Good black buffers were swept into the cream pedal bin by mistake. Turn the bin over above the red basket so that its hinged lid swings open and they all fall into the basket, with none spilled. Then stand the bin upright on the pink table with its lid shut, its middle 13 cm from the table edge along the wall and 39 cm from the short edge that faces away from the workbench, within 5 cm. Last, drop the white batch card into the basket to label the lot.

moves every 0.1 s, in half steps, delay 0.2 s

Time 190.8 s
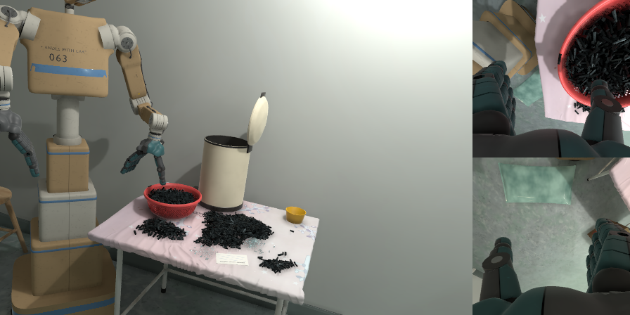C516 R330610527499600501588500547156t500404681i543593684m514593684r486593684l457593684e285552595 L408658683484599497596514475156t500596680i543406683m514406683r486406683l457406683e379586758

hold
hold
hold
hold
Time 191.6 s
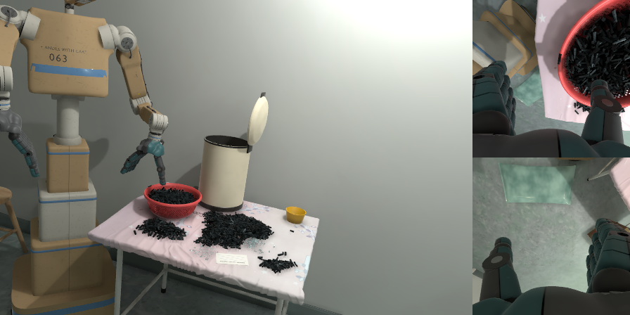C516 R330610527499600501588500547156t500404681i543593684m514593684r486593684l457593684e285552595 L408658683484599497596514475156t500596680i543406683m514406683r486406683l457406683e379586758

hold
hold
hold
hold
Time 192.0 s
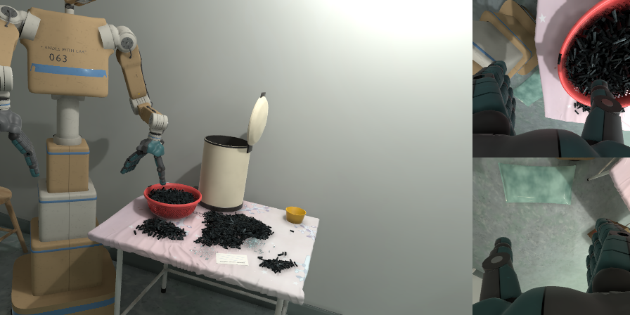C516 R330610527499600501588500547156t500404681i543593684m514593684r486593684l457593684e285552595 L408658683484599497596514475156t500596680i543406683m514406683r486406683l457406683e379586758

hold
hold
hold
hold
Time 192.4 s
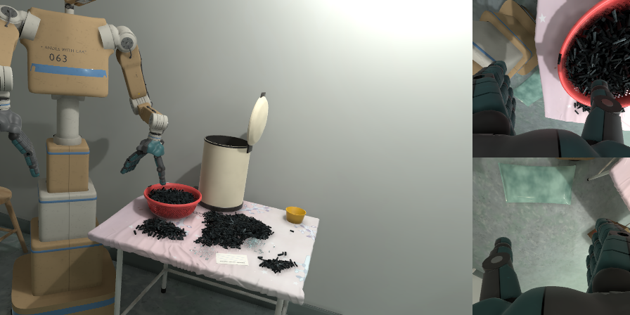C516 R330610527499600501588500547156t500404681i543593684m514593684r486593684l457593684e285552595 L408658683484599497596514475156t500596680i543406683m514406683r486406683l457406683e379586758

hold
hold
hold
hold
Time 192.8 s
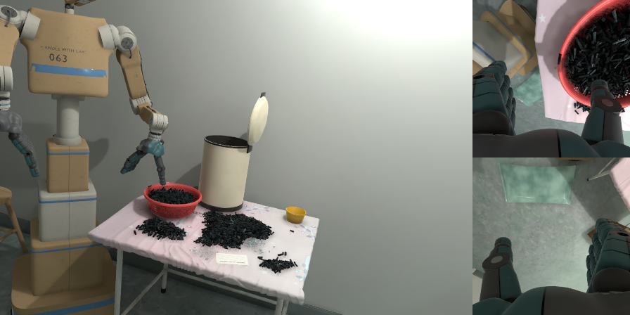C516 R330610527499600501588500547156t500404681i543593684m514593684r486593684l457593684e285552595 L408658683484599497596514475156t500596680i543406683m514406683r486406683l457406683e379586758

hold
hold
hold
hold
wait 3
